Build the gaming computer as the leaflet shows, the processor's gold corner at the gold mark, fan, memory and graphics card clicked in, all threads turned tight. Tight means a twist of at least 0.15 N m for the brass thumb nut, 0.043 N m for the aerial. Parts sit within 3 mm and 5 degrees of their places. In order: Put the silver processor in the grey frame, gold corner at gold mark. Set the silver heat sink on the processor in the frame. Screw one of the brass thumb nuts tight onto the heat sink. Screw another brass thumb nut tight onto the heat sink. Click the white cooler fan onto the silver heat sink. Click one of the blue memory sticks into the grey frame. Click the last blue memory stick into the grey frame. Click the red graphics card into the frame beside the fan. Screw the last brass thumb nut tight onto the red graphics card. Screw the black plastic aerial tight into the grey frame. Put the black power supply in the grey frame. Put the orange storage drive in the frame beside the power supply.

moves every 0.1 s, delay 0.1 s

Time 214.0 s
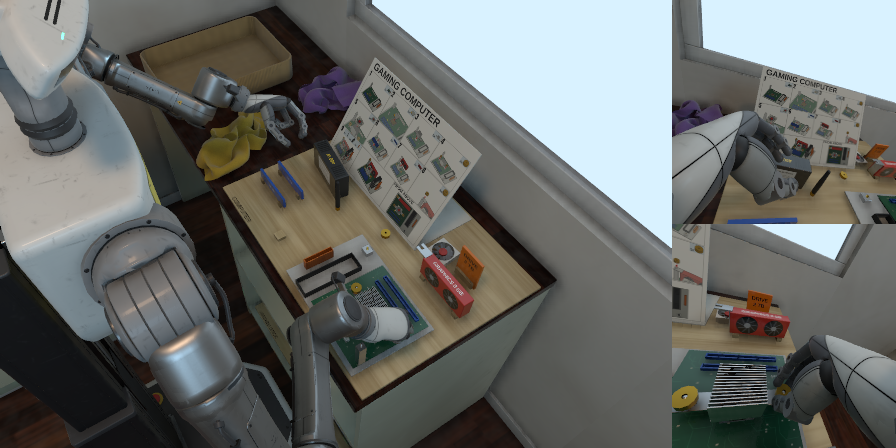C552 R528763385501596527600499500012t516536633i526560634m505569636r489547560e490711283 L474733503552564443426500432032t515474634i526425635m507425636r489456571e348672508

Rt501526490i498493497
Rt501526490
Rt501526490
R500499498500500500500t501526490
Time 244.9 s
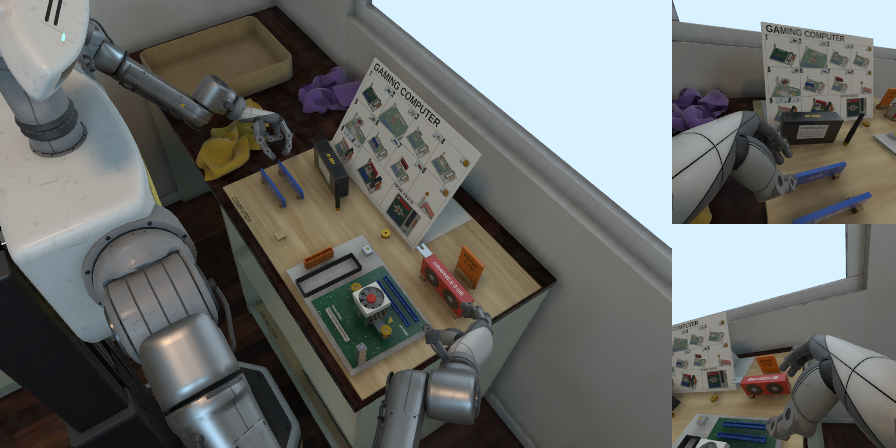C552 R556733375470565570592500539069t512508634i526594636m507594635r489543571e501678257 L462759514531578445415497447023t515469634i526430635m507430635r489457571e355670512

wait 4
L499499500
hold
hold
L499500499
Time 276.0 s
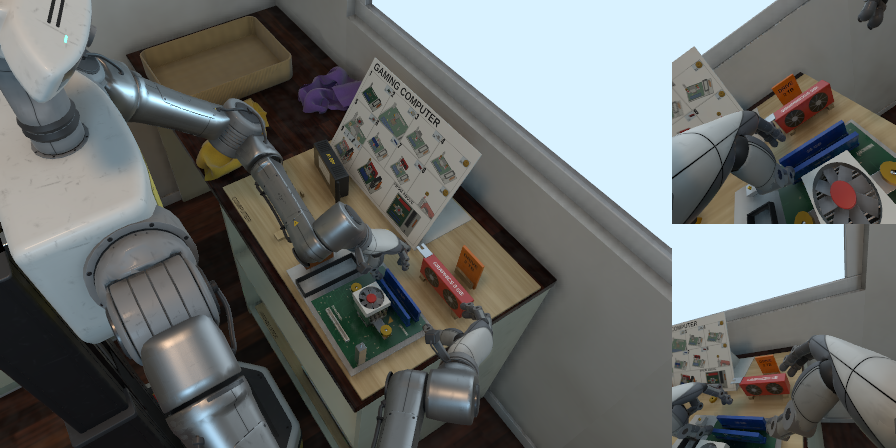C552 R556733374471564571592500538069t512508634i526594636m507594635r489543571e501679257 L525759415499600491414495450051t517458633i525391635m506392636r489454560e443701473

L500511500e501501497
L503504503e504497500
L504499504
L503499503
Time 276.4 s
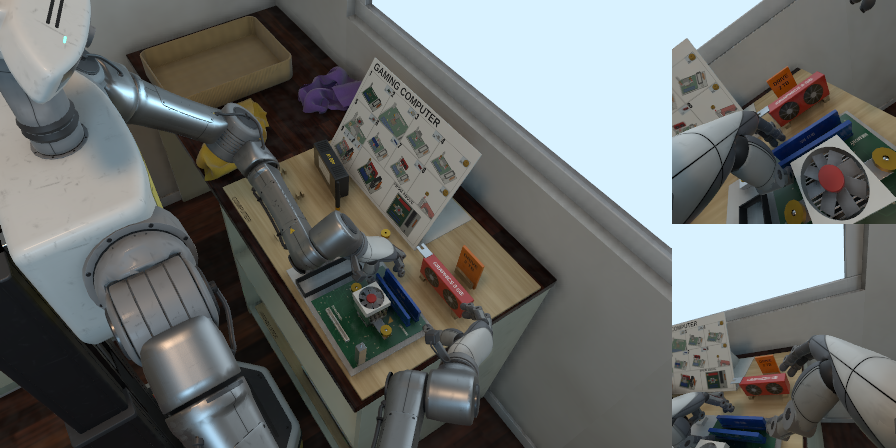C552 R556733374471564571592500538069t512508634i526594636m507594635r489543571e501679257 L526763415499600491414495450051t517458633i525391636m506392636r489454560e444701472

hold
hold
L496499499
L493499497
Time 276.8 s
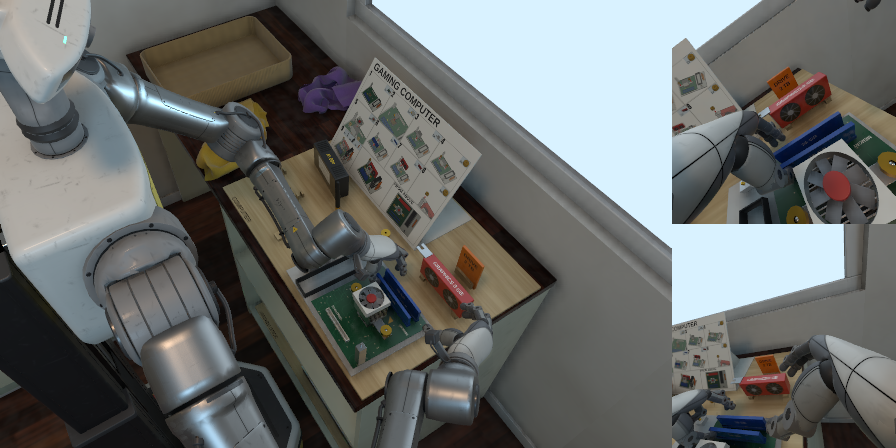C552 R556733374471564571592500538069t512508634i526594636m507594635r489543571e501679257 L527763416499600491414495450051t517459633i525391636m506392636r489454560e444701472

L491499496
L491499496
L491499496
L492499496
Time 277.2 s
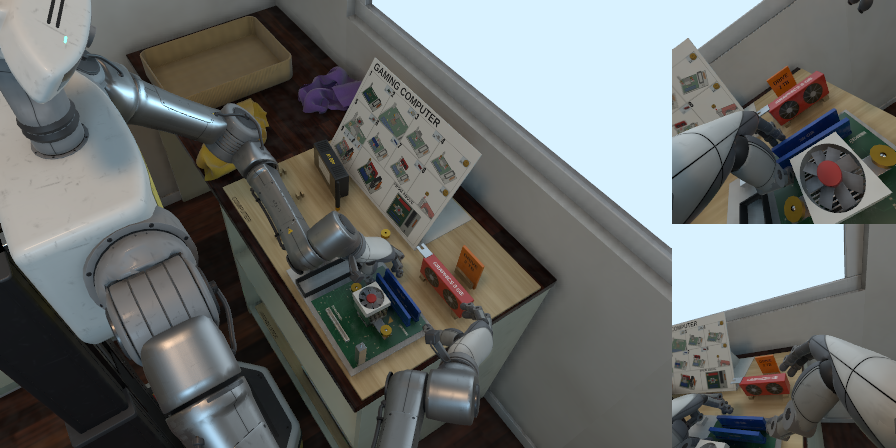C552 R556733374471564571592500538069t512508634i526594636m507594635r489543571e501679257 L524762414499600491414495450051t517458633i525391636m506392636r489454560e442702472

L495500498
Li500501500
L501499501i499502500
L504499503i499503500
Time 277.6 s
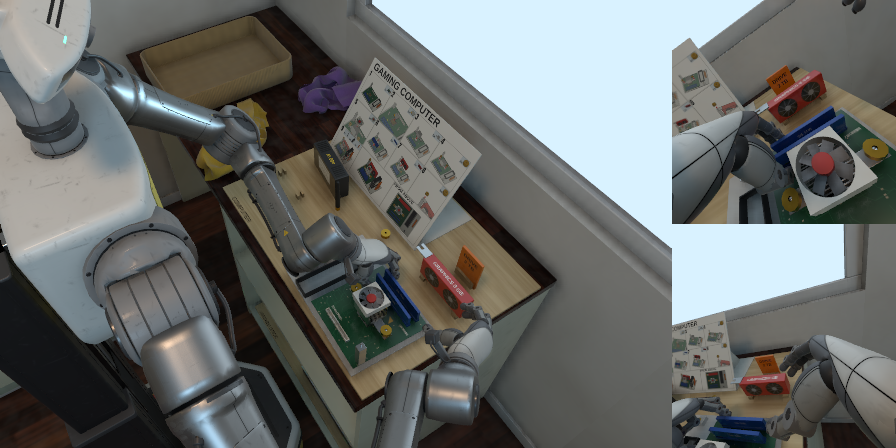C552 R556733374471564571592500538069t512508634i526594636m507594635r489543571e501679257 L522763413499600491414495450051t517458633i525391635m506391636r489454560e442703472

L505499504i500501500
L504498504i500499500
L502490502e505494503
L500482501i500499500e506492505
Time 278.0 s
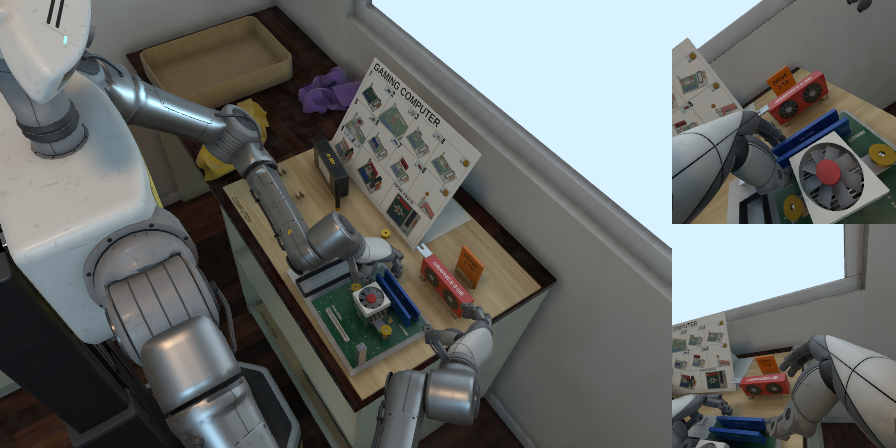C552 R556733374471564571592500538069t512508634i526594636m507594635r489543571e501679257 L525762415499600491414494450051t517458633i524392635m506391636r489454560e443701472

L499481500e505493504
L499485500
L499491500
hold
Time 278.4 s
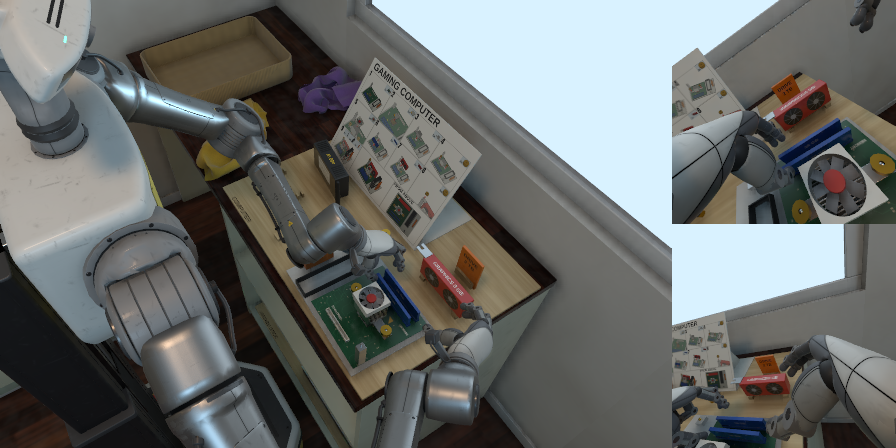C552 R556733374471564571592500538069t512508634i526594636m507594635r489543571e501679257 L525755415499600491414495450051t517458633i524391635m506391636r489454560e444699474

hold
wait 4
L498499501
hold
hold
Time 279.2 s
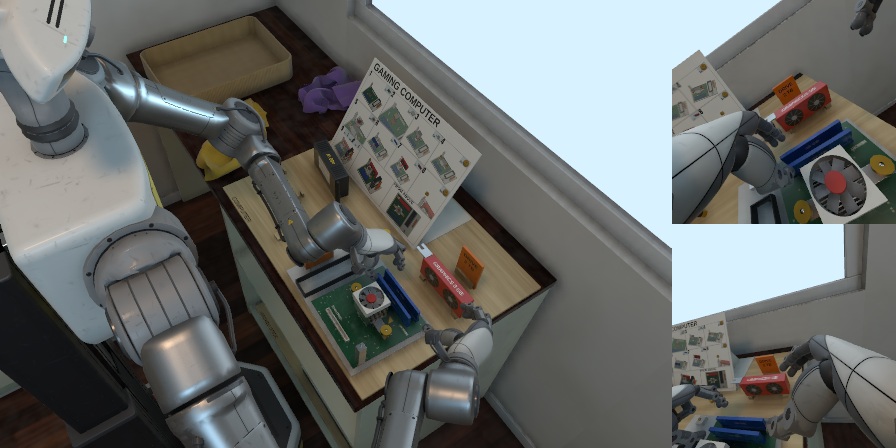C552 R556733374471564571592500538070t512508634i526594636m507594635r489543571e501679257 L525755415499600491414495450051t517458633i524391635m506391636r489454560e444699474

hold
Ri500501500
Rt499496501i500506501m499503500r500499505
Rt498489501i499512501m499509501r499501526
Rt498485499i499514499m499515500r498529553
Rt498487498i499511498m500515499r498559552
Rr500558529
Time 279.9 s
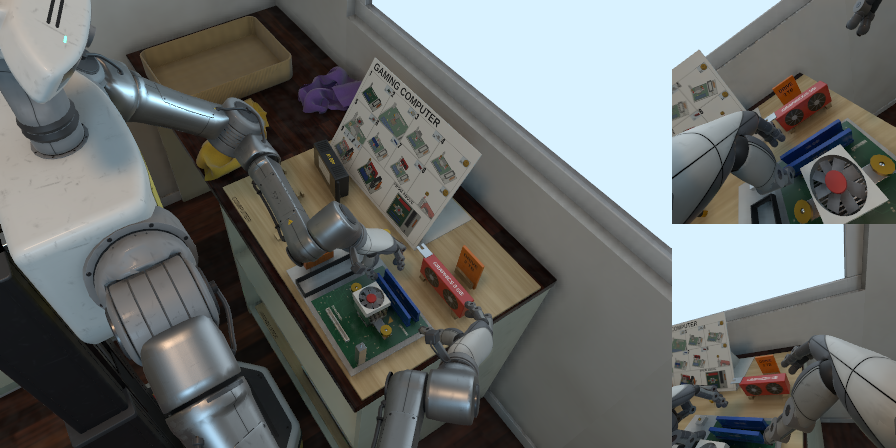C552 R556733374471564571592500538096t509495634i525608636m506606636r488557617e501679257 L525755415499600491414495450051t517458633i524391635m506391636r489454560e444699474

Rr501540505
Rm500501500r501519499
Rr501509499
R500500503t501505501i500494501m500495501r500494499 L497493504499500499500
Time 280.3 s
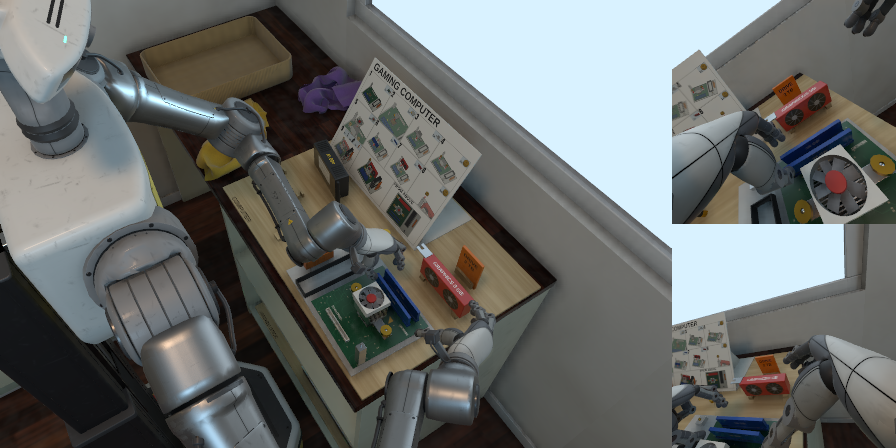C552 R556733374471564571592500538104t509490633i525612635m506613635r488612632e501679257 L525755415499600491414495450051t517458633i524391635m506391636r489454560e444699474

R502502508500499500500t501509501i500491501m500492500r500489500 L494483509498499498500
R505505515500498500500t502511500i500489500m500490500r500489500 L487477521496498497500
R507507520500497501500t502510500i500490500m500490500r500491500 L478477536492497495500e467494539
R509509525500496501500t502510500i500490500m500489500r500491500 L470481549490496493500e450493548
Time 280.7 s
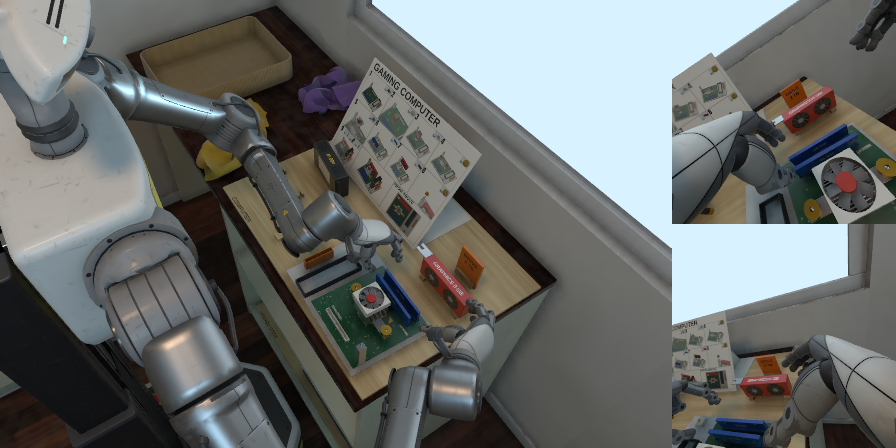C552 R558735379469564570592501540085t510501634i525600636m506603635r489600632e506680262 L521748421503599487414496449051t517458633i524391635m506391636r489454560e436698484

R511510529500496501500t502510500i500490500m500489500r500490500 L466485555489496492500e437492548
R513512531500496501500t502510500i500489500m500489500r500490500 L466488557488496492500e430490543
R514512531500496501500t502510500i500496500m500490500r500495500 L465491557488496491500e426487538
R514512530500496501500t501504500i500496500m500495500r500495500 L465492557488495491500e425483532
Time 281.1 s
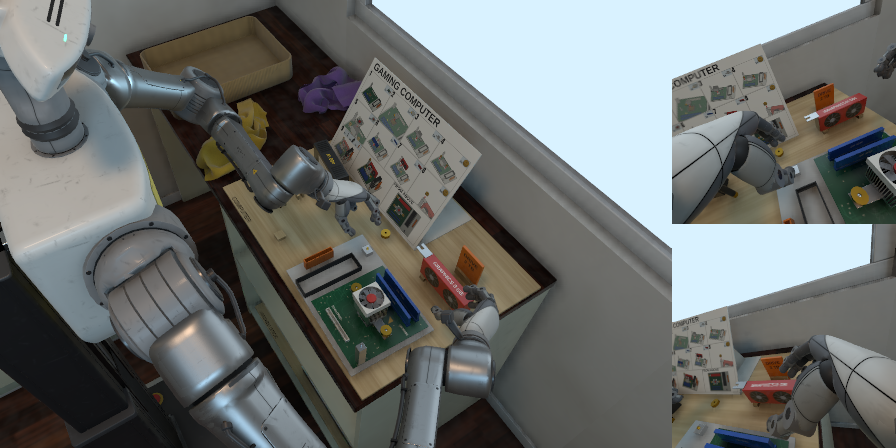C552 R563740391463563569589502546059t512513634i525587636m506589635r489588631e518679275 L509742443515595472417497444051t517458633i524391635m506391636r489454560e408694502

R512511528500496500500t500503500i500497500m500496500 L465492557488495491500e425478526
R510509525500497500500t500502500m500499500 L465492557488496490500e427475518
R508508520500498500500t501514498i500492499m500495499 L465493557489496490500e430474512
R506506515500498500500t500501500i500499500m500499500 L465493557489495490500e436474506
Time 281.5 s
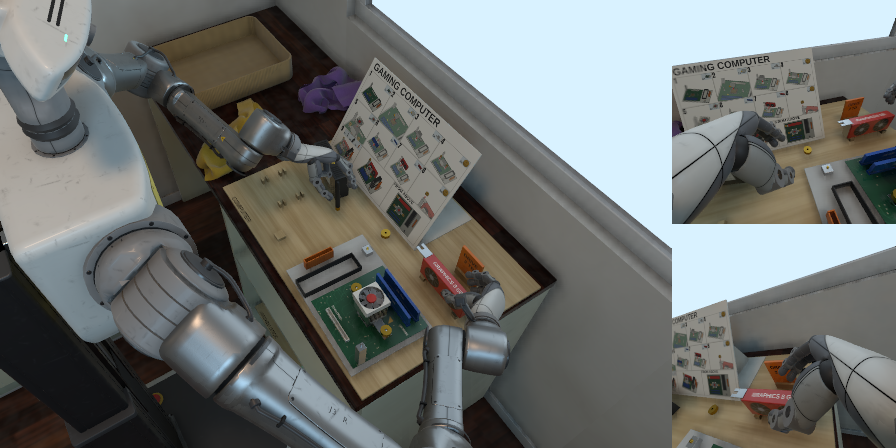C552 R568745403458561567586503551050t513518634i525584636m506584635r489584631e529675288 L495738466530586458420498440051t517458633i524391635m506391636r489454560e377684511

R505504510 L465494557489495490500e441476500
R504501506499499500500 L466494555489496490500e448480495
R501500502m500501500 L467494553489496490500e456484492
L471495546491496491500e466489492
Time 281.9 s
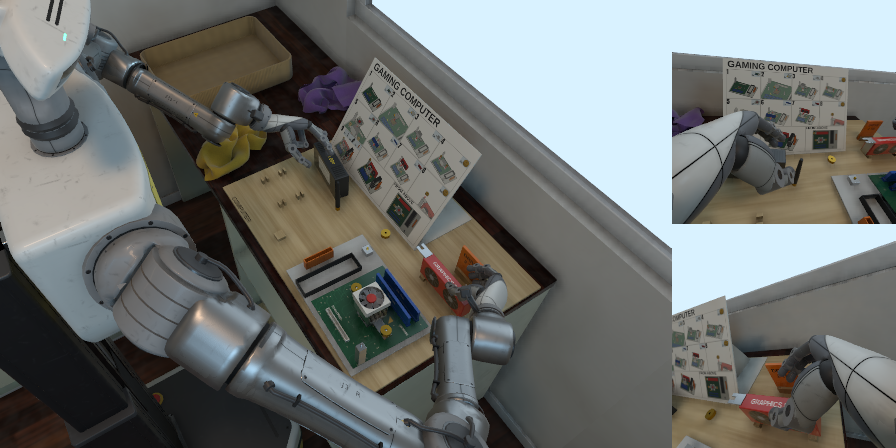C552 R570747407457562566585503553048t513519634i525583636m506583635r489584631e534671293 L482735489543573448424499435051t517458633i524391635m506391636r489454560e354674510

L477496536493497493500
L486497522496498495500
L494499510
hold
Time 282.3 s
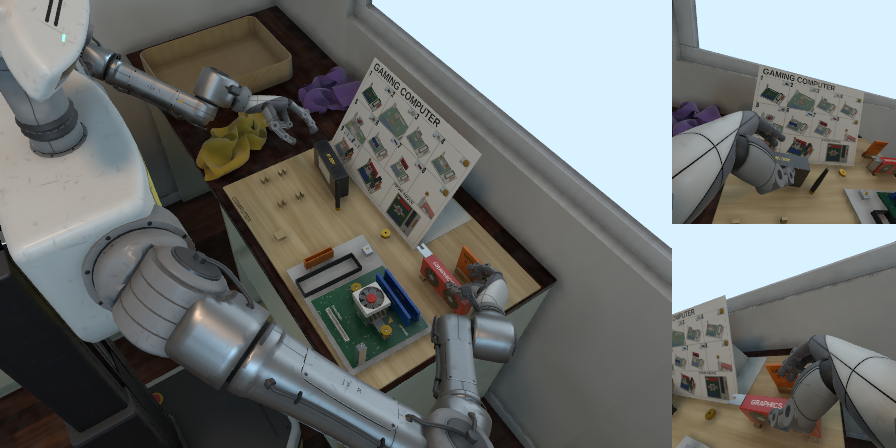C552 R570747407457562566585504553049t513518634i525583636m506583635r489584631e534672293 L474733502551564443426500433051t517458633i524391635m506391636r489454560e347672508

hold
hold
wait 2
R498499499 L500499498
hold
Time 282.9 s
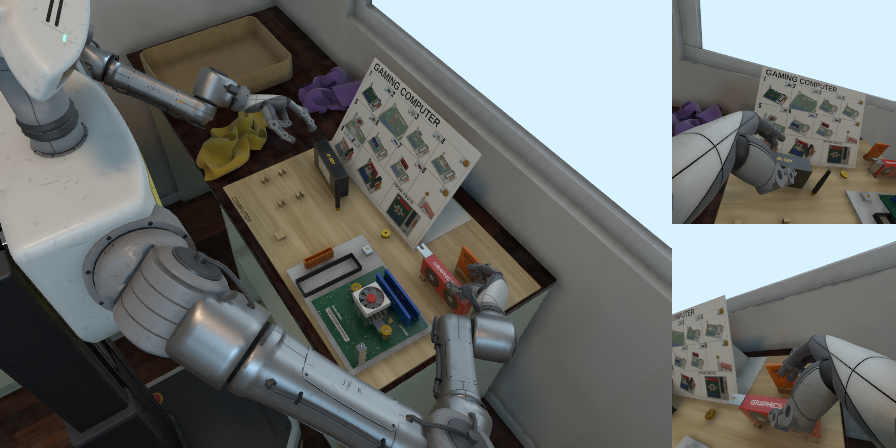C552 R570747407457562566585504553049t513518634i525583636m506583635r489584631e534672293 L474733503552564443426500433051t517458633i524391635m506391636r489454560e347672508

R498499500
hold
L499499499
R498500500
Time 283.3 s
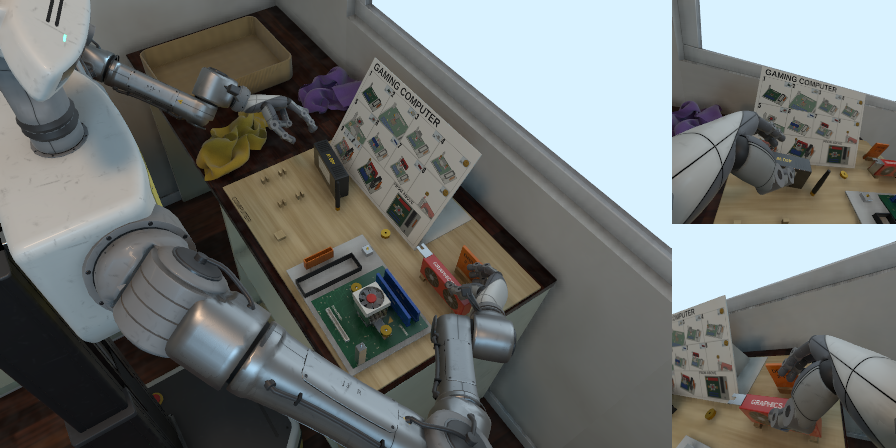C552 R570747407457562565585504553049t513518634i525583636m506583635r489584631e533672293 L475733502552564443426500433051t517458633i524391635m506391636r489454560e347672508

R496509503
R494518506
R493525509
R493527509
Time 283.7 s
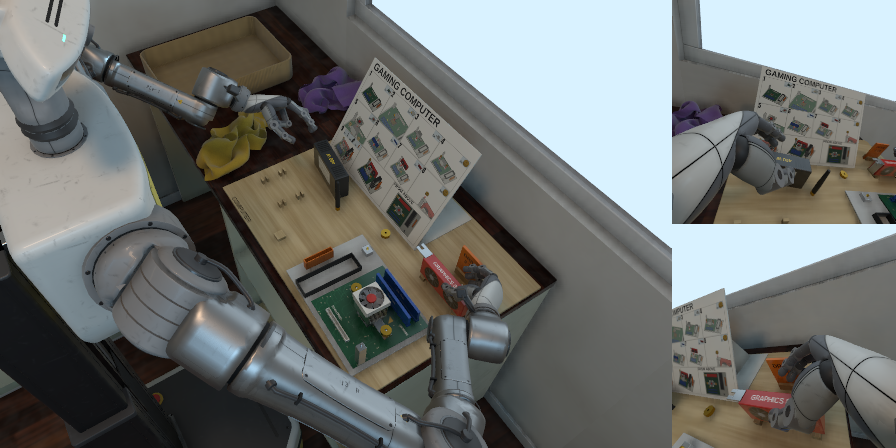C552 R568754409456562566585504553049t513518634i525583636m506583635r489584631e532678296 L474733502552564443426500433051t517458633i524391635m506391636r489454560e347672508

R493523508
R495517506
R497508503
R499502500500501500500
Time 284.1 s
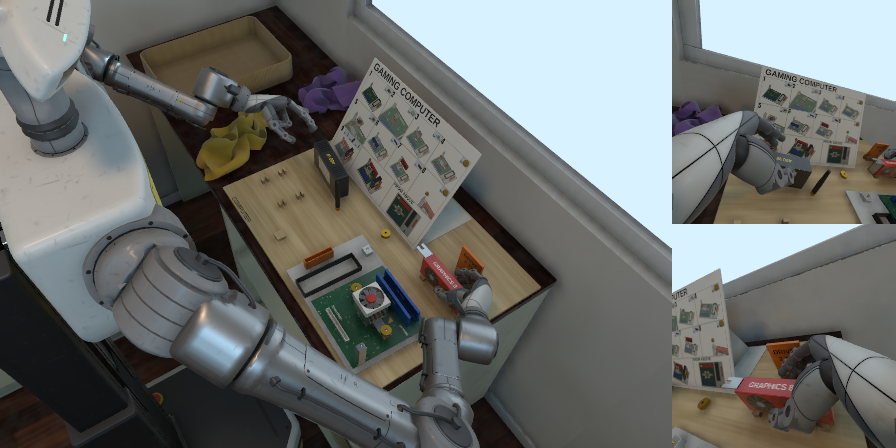C552 R566762412456562566585504553049t513518634i525583636m506583635r489584631e531683301 L474733502552564443426500433051t517458633i524391635m506391636r489454560e347672508

hold
hold
Rt500502500i500498500m500498500r500498500
Rt501505500i500495500m500495500r500495500
Ri500494500m500495500r500495500
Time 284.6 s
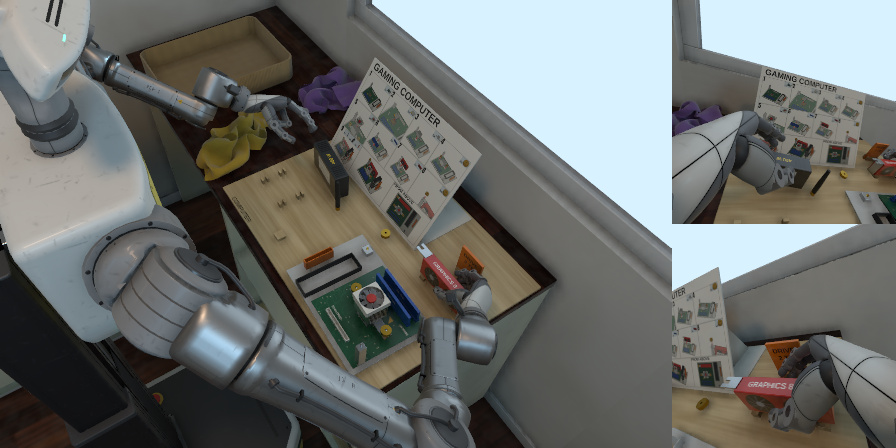C552 R566762412457562566585504552047t513519634i525582636m506582635r489583632e530684300 L474733502552564443426500433051t517458633i524391635m506391636r489454560e347672508

Rt501504500i500494500m500495500r500495500
Rt501504500i500494500m500495500r500495500
Ri500494500m500495500r500495500
Rt501503500i500494500m500495500r500495500
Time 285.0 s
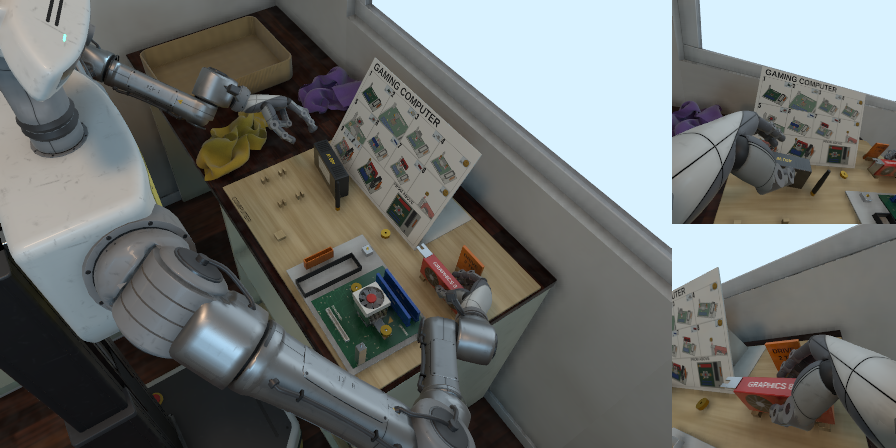C552 R566762412457562566585504552034t514525634i525574636m506575635r489576632e530684300 L474733502552564443426500433051t517458633i524391635m506391636r489454560e347672508

Rt501504500i500494500m500495500r500494500
Ri500499499m500495500r500495500
Rt499500500i500498499m500499500r500499500
Rt502519495i499488496m500496498r500497499
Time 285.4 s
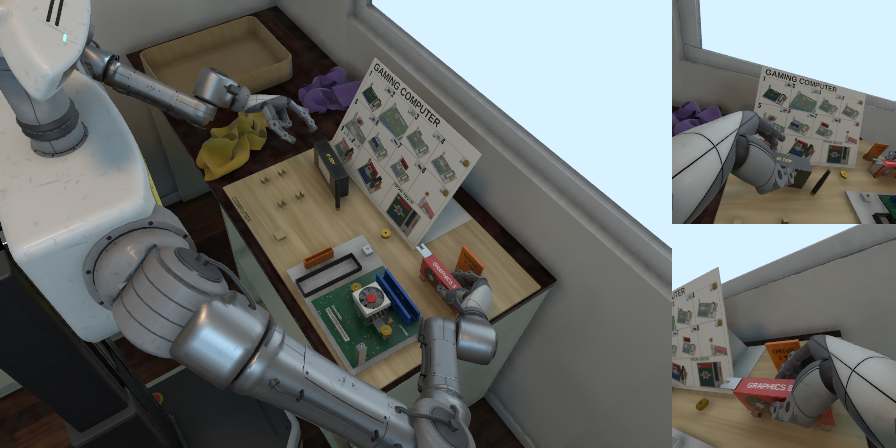C552 R566762412457562566585504552028t515527634i525570635m506571636r489571632e530684300 L475733502552564443426500433051t517458633i524391635m506391636r489454560e347672508

Rt504537486i498478493m500490496r500494498
Rt506548476i496471488m500486494r500492497
Rt506547477
Rt506548476i493472488m499485494
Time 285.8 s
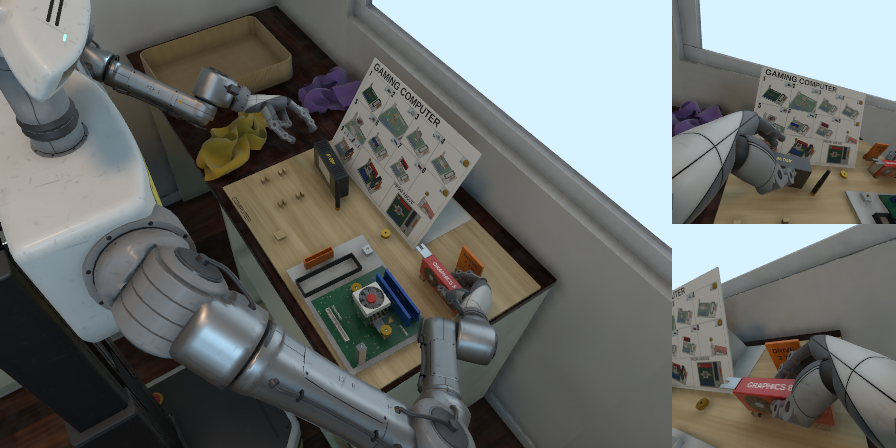C552 R566762412457562566585504552023t515529634i531567635m507570635r489571631e530684300 L474733502552564443426500433051t517458633i524391635m506391636r489454560e347672508

Rt507549475
Rt507549474
R499497499t507549475i491472487
R499487499t507548476
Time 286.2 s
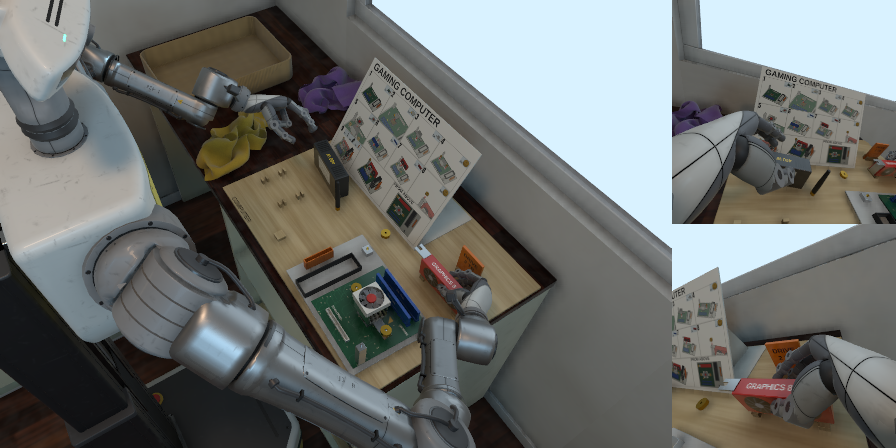C552 R566762412457562566585504552023t515529634i529568636m507570635r488571631e530684300 L475733502552564443426500433051t517458633i524391635m506391636r489454560e347672508

R497476500500498500500t507548475i492471486
R493472501501493500500t507548475i493470486
R491473499501488500500t507548475r501493498e538435522
R492474495500486500500t507548475e537432529
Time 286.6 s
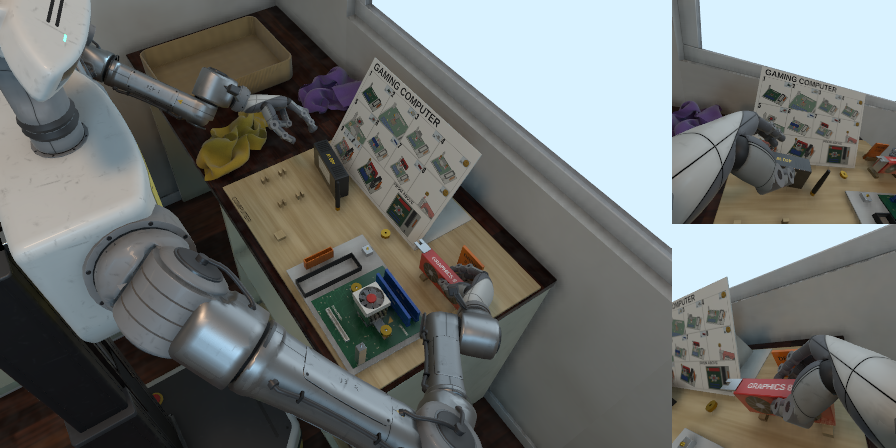C552 R564753413453561563581503558023t515529634i525569636m506569635r488569631e538670302 L474733502552564444426500433051t517458633i524391635m506391636r489454560e347672508

R489474494499481500500t507548475e529439533
R483472494500474500500t507548475r500495499
R480470494500469500500t507548475
R479470494499467501500t507548475e512465543
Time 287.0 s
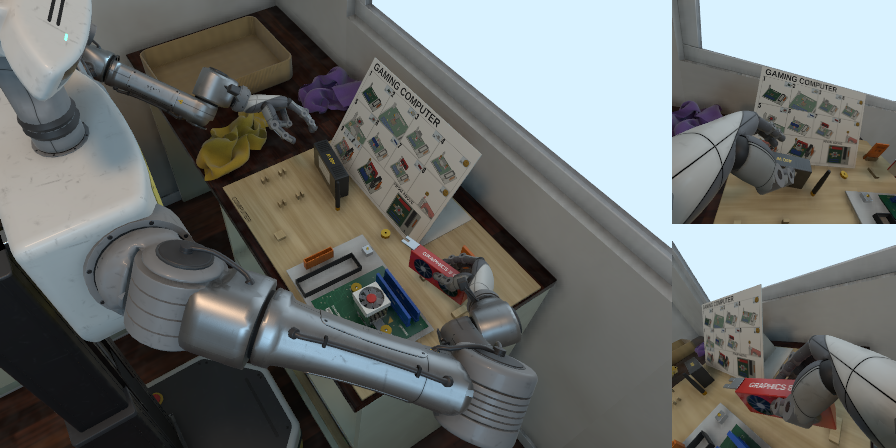C552 R558743410436562546560502580023t515529634i524569636m506569635r489569631e547648315 L475733502552564443426500433051t517458633i524391635m506391636r489454560e347672508

R478471495499467501500t507548475e507480535
R477472495499467500500t507548475r500494498e503490525
R477473494499467500500t507548475e502497523
R477474494499467501500t507548475e501500526
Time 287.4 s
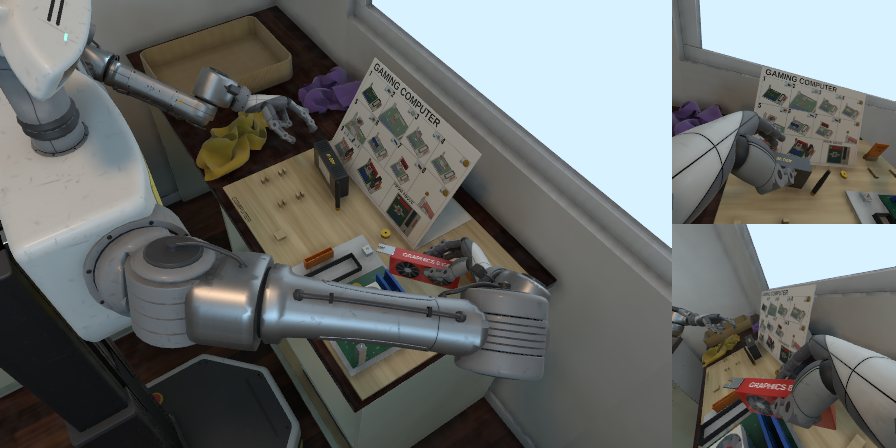C552 R548732407423563512518503598023t515529634i524569636m506569635r489568631e549641325 L475733502552564443426500433051t517458633i524391635m506391636r489454560e347672508

R477476495499467501500t507548475r500495499e500501529
R476480496500468500500t507548475
R475484496500468500500t507548475
R475486496500468500500t507548475r500494498e498502536
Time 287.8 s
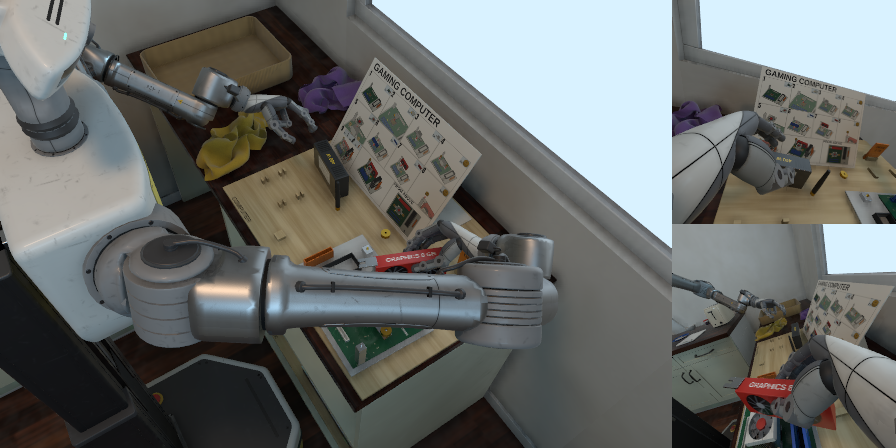C552 R539723404426563476472503596023t515529634i524569636m506569635r489568631e549639337 L475733502552564443426500433051t517458633i524391635m506391636r489454560e347672508

R474490496499467500500t507548475e496505538
R474495495499468500500t506548475
R474498496500468500500t506548475
R473502495500468500500t506548475
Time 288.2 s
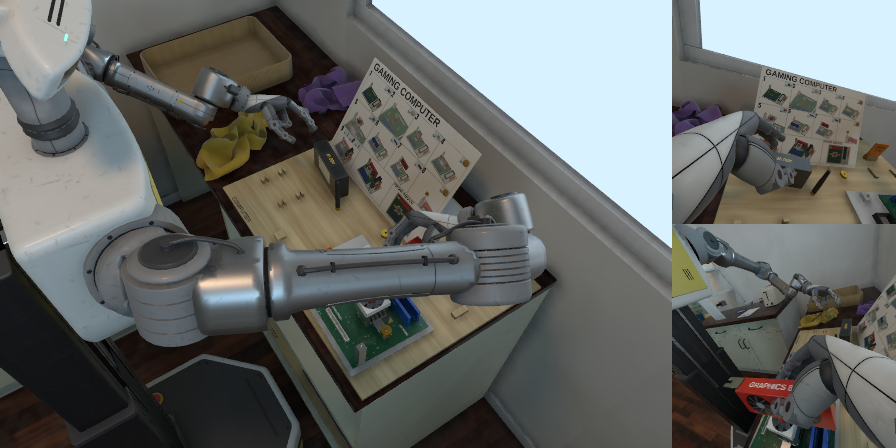C552 R529720401445563445432504573023t515529634i524569636m506569635r488568631e547639351 L474733502552564443426500433051t517458633i524391635m506391636r489454560e347672508

R473506495499468500500t506548475
R472509494499468500500t506548475
R472511493500468500500t506548475e486509537
R472512493500468500500t506548475e485511533
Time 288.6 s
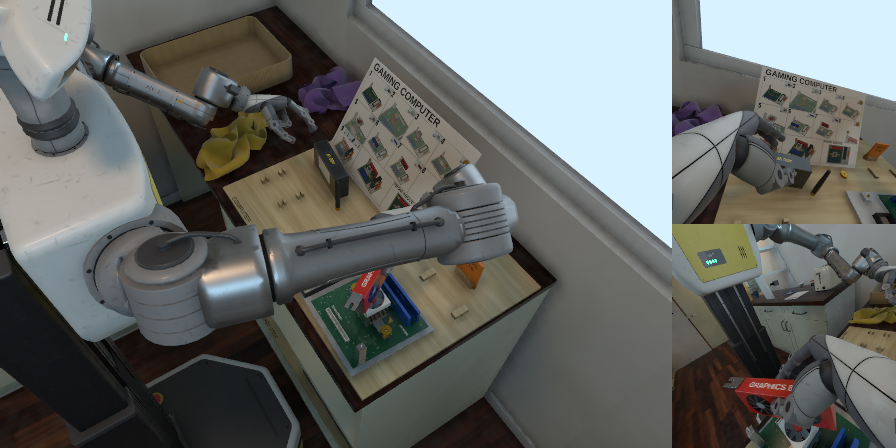C552 R519724398475563426407504535023t515529634i524569636m506569635r488568631e543640366 L474733502552564443426500433051t517458633i524391635m506391636r489454560e347672508

R472513492500468500500t506548475e483509535
R472514492500468500500t506548475e480506539
R472519492500468500500t506548475
R471526492501468500500t506548475
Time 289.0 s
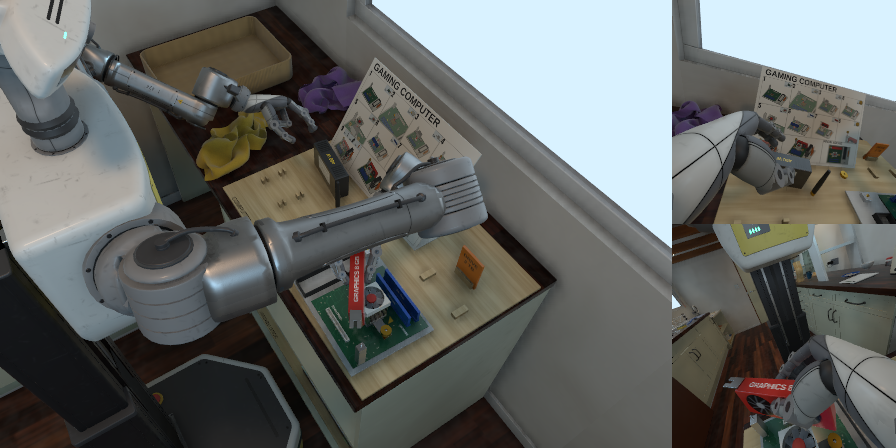C552 R509730395511563423401504489023t515529634i524569636m506569635r488568631e535643380 L474733502552564443426500433051t517458633i524391635m506391636r489454560e347672508

R475533492501472500500t506548475e475525530
R481538493500479500500t506548475e480542513
R489537495500488500500t506548475e485544503
R495528497501495500500t506548475e489531501
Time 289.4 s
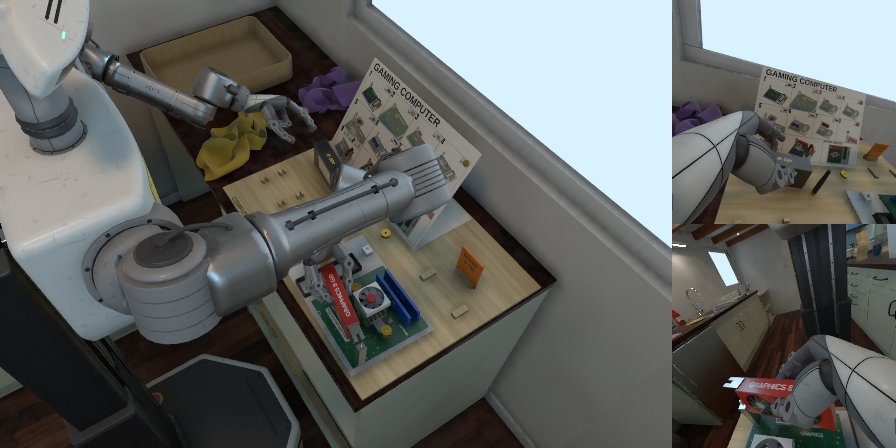C552 R501745393537563432411504455023t515529634i524569636m506569635r488568631e527657388 L474733503552564443426500433051t517458633i524391635m506391636r489454560e347672508

R498516498501498500500t505548475
R498506499t505548475
Rt505548475
Rt505548475
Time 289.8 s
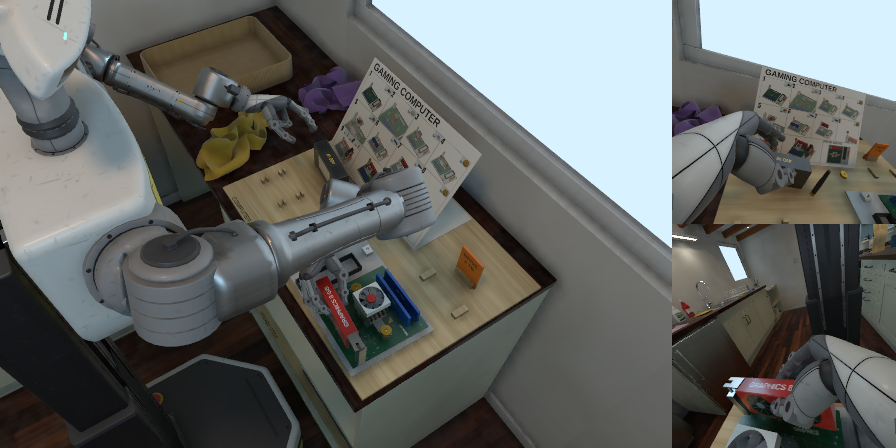C552 R500752393539563433412504452023t515529634i524569636m506569635r488568631e525661388 L474733502552564443426500433051t517458633i524391635m506391636r489454560e347672508

Rt505548475r501495499
Rt505548475
Rt505548475
Rt505548476r500494498
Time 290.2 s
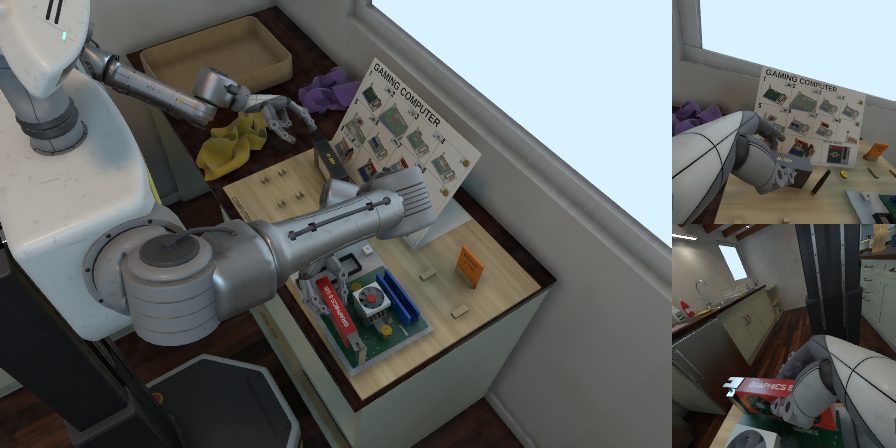C552 R500752393539564434412505452023t515529634i524569636m506569635r489568631e525661388 L474733502552564443426500433051t517458633i524391635m506391636r489454560e347672508

Rt505548476
Rt505548475
Rt505548475
R501499498t505548475
Rt505548475
Rt505548475
Rt505548475
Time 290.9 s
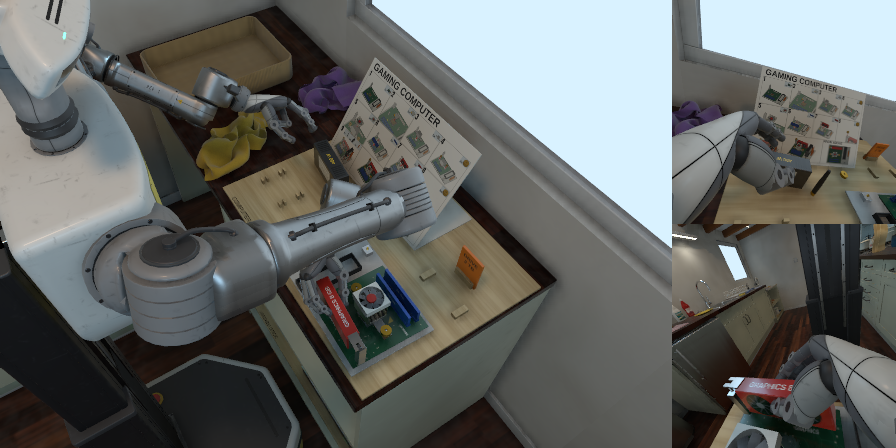C552 R500752393539563434412505452023t515529634i524569636m506569635r489568631e525661388 L474733502552564443426500433051t517458633i524391635m506391636r489454560e347672508

Rt505548475
R499499499499500500500t505548475
R500500499494497503500t504548475
R500501499490494506500t504548475
R499500499492495504500t504548475
R498499499497498501500t504548475
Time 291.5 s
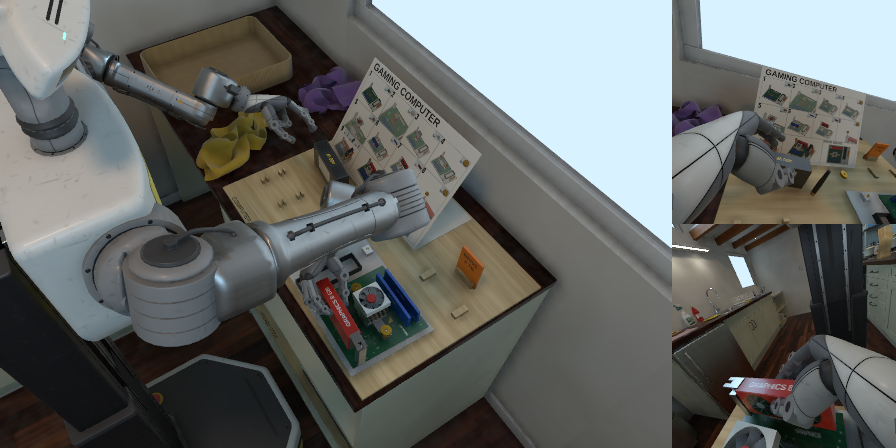C552 R501752392539559430415495448023t515529634i524569636m506569635r489568631e521666390 L474733502552564443426500433051t517458633i524391635m506391636r489454560e347672508

Rt504548475
Rt504548475
Rt504548475
Rt504548475
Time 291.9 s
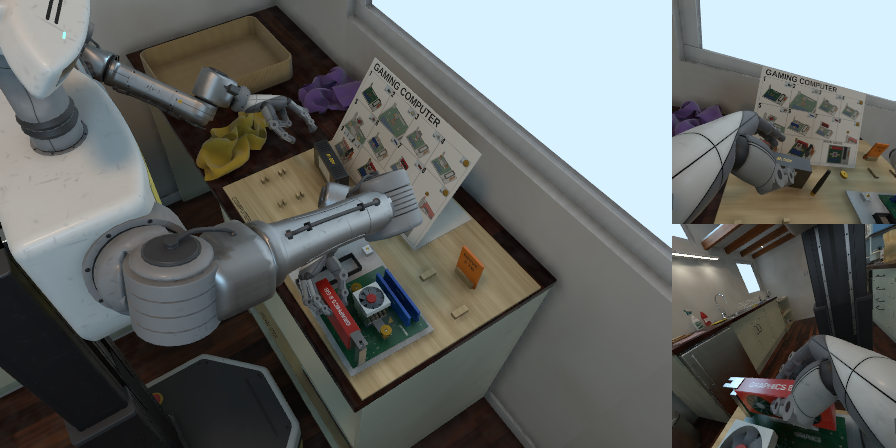C552 R500752392540559429415494447023t515529634i524569636m506569635r489568631e521666390 L474733502552564443426500433051t517458633i524391635m506391636r489454560e347672508

Rt504548475
Rt504548475
R500499499t504548475
R500501499t504548475
R500503499t504548475
R500504499t504548475
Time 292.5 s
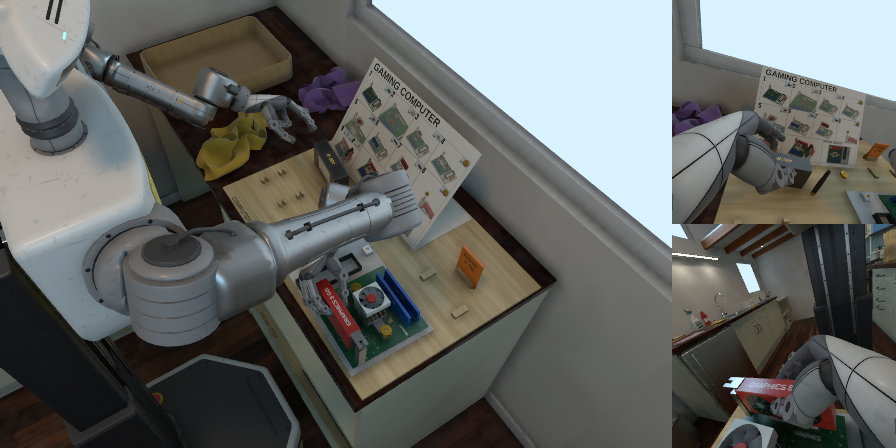C552 R501753393540558429415494447023t515529634i524569636m506569635r489568631e520667390 L474733502552564443426500433051t517458633i524391635m506391636r489454560e347672508

R499504499t504548475
R499504499t504548475
R499504498t504548475
R499504498t503548475
